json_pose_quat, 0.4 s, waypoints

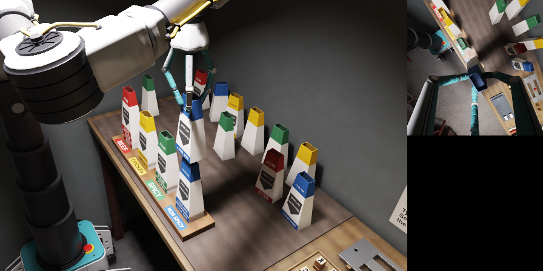R 342 -421 1195, 1 1 -100, 49 -87 0, 33, tips 0 -22 199, 22 13 199, -18 9 199. Base. Camera -38 -1039 1616, 46 67 -58, 84 -55 3
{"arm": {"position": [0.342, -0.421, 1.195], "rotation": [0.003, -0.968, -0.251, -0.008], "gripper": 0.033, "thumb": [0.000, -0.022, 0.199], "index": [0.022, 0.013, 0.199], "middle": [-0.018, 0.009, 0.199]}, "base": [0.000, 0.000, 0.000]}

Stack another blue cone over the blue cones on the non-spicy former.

{"arm": {"position": [0.335, -0.429, 1.085], "rotation": [0.003, -0.966, -0.259, -0.010], "gripper": 0.018, "thumb": [0.000, -0.019, 0.198], "index": [0.014, 0.008, 0.197], "middle": [-0.013, 0.008, 0.197]}}
